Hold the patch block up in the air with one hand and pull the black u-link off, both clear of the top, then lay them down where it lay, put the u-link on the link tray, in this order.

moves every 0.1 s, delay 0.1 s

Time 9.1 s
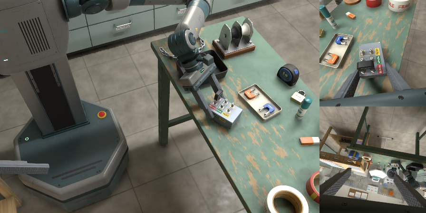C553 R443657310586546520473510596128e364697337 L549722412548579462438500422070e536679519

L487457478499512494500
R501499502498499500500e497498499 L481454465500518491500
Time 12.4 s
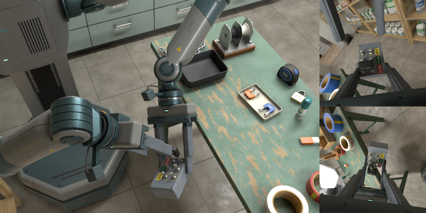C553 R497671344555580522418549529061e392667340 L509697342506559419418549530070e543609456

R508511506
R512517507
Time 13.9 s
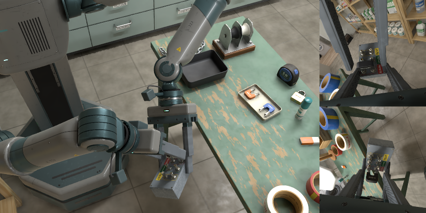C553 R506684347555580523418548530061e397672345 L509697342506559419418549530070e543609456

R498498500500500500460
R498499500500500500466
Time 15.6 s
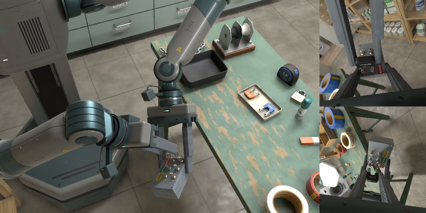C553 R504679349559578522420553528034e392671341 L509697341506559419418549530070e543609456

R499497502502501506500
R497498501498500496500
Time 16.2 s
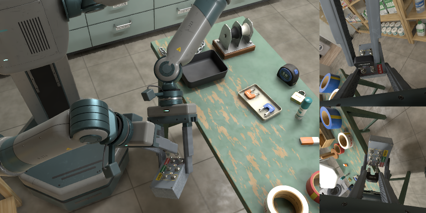C553 R504679349558579522419551529034e392670341 L509697342506559419418549530070e543609456

R499497502502501506500
hold
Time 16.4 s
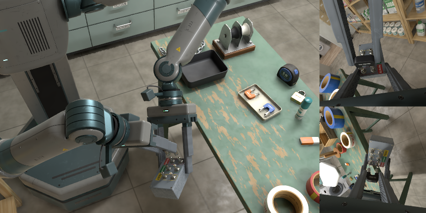C553 R504679349559578522420552528034e392671341 L509697342506559419418549530070e543609456

R498498501
hold
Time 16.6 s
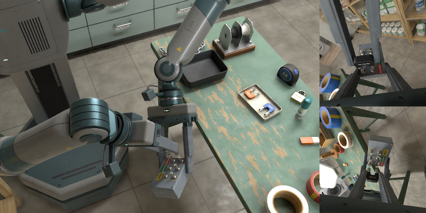C553 R504678350556580522418549529034e394668342 L509697342506559419418549529070e543609456

hold
hold
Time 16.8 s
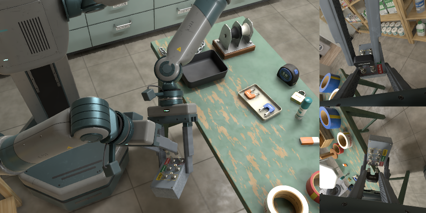C553 R504678349555580522418549530034e394668342 L509697342506559419418549530070e543609456

R497495502
R494490504500499500500 L500498502
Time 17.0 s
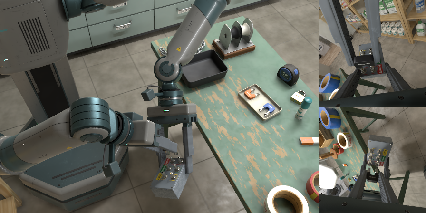C553 R504678349555580522418549530034e394668342 L509697342506559419418549530070e543609456

R487482506497497499500 L502498506499497501500
R479476507494495498500 L506499513499493503500e505508512
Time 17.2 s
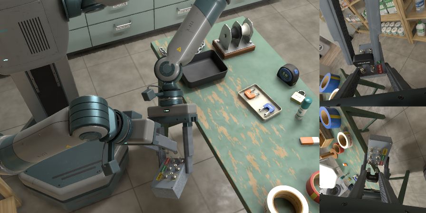C553 R503677350555580522418549529034e394668342 L509697342506559419418549530070e543609456

R471473509489490496500 L514500526500487506500e507513523
R468474510485486494500 L521501538500481509500e509517534
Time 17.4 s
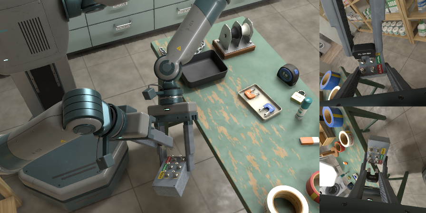C553 R500673351556580521418551525034e392667340 L510697344508559419416547526070e544610457

R475481512480482492500 L527502549500475512500e510521544
R487491514477480492500 L531503556500471513500e509524549
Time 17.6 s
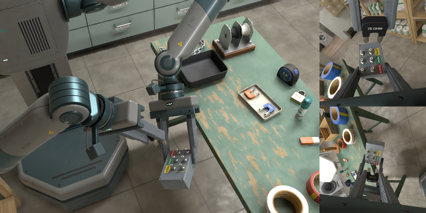C553 R495669353557580518418555514034e389666338 L514697350514560421411543517070e545612462

R505503517476479491500 L533504560500469514500e507528553
R519511519475478491500 L535504562500468514500e505531556
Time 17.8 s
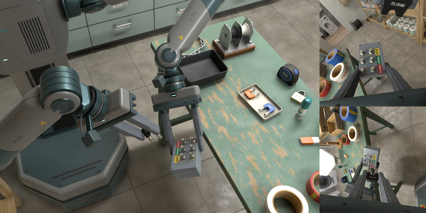C553 R493668355559580514420560497034e387666336 L520698359522561424407536502070e547616470

R528516520475478491500 L535505563500468514500e503537558
R532517521475478491500 L534505563500468514500e500545558
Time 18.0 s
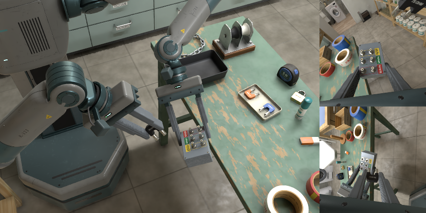C553 R497670358561578511424562479034e387666337 L526699369530563429405528485070e548621479

R533518522475478490500 L533507563500468514500e497558558
R533518521475478490500 L532511562500469514500e493577558
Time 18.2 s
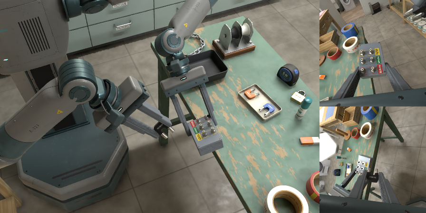C553 R502673361564577508431561461034e389667338 L532700378537566435407521469070e548627489

R533518522475478490500 L531517561500469514500e487593555
R533518522475478490500 L529523560500470514500e480599549
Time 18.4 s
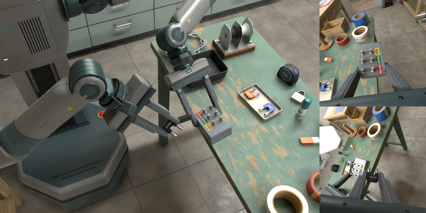C553 R508676364567574505440558445034e391668340 L537702388542569442413513453070e548638499

R533518522475479490500 L527529557500472513500e474592540
R533518522475479490500 L524532552501475511500e473575533
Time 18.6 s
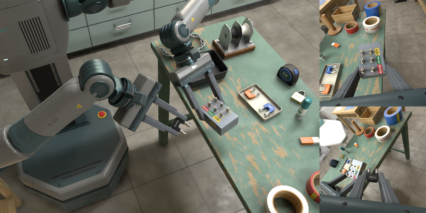C553 R514680367570571503450552430034e393669342 L542706397545573449421507439070e545655508

R533517522474478490500 L519535542501480508500e475556525
R533517522474478490500 L513536531501485506500
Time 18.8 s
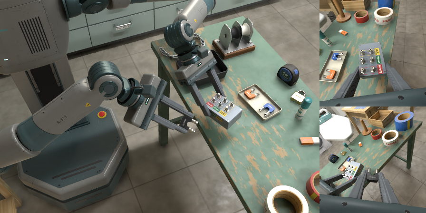C553 R519683371573568502462543418034e395670343 L546711405547576456430502429070e541669514

R533517523474478490500 L507533519500491503500
R532517523475479490500 L503527509
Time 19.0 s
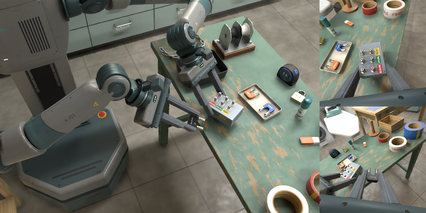C553 R525686374577564502475532409034e397671345 L549717410548578460436500423070e537676518

R530516522477480490500 L501518504
R527514520479482491500 L499510501
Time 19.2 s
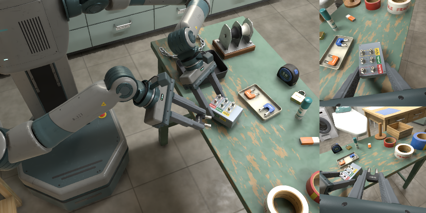C553 R531689378580561502487520403034e400672347 L549722411548579461437500422070e535679520

R521511516483485493500 L498504501
R515507512488489495500
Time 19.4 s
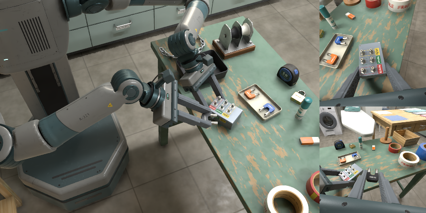C553 R535691381582557503498509400034e402672349 L549724412548579461438500422070e535680520

R508504507493494497500e506497504
L499498500
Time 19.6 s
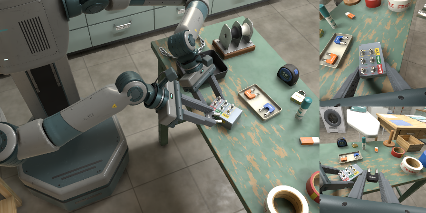C553 R538693383583555505504502400034e403673350 L549724412548579461438500422070e534681520

hold
hold
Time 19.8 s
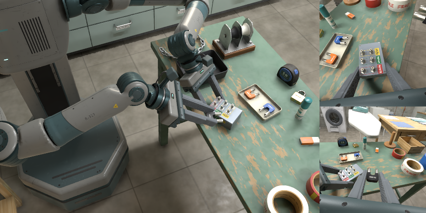C553 R538693383584555505506500400034e404672351 L549724412548579461437500422070e535681520

hold
L499498500500500499524
L499497500
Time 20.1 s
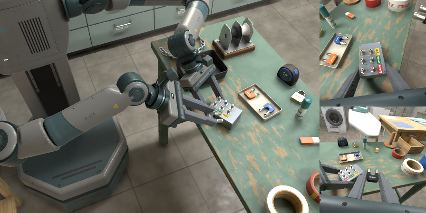C553 R538693383584555505506500400034e404672350 L549724412548579461437500422070e535681520

L499497501
L499496501
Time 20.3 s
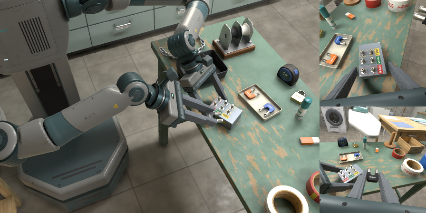C553 R538693383584555505506500400034e404672350 L549724412549578461437500422094e535680520

L499493501
L499487500
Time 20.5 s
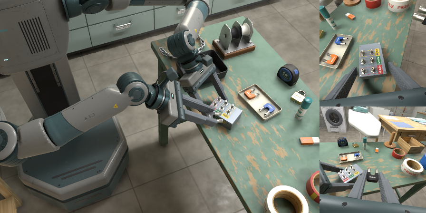C553 R538693383584555505506500400034e404672350 L549724412549578461438500422094e535680520

L500476499
L501465499
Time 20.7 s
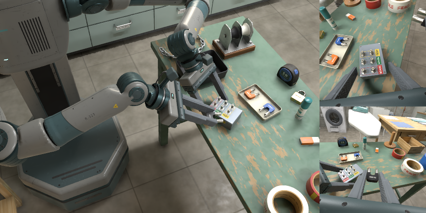C553 R538693383584555505506500400034e404672350 L549723412549578461437500422094e535680520

L502455499500498501500
R499499501 L504449498499496501500
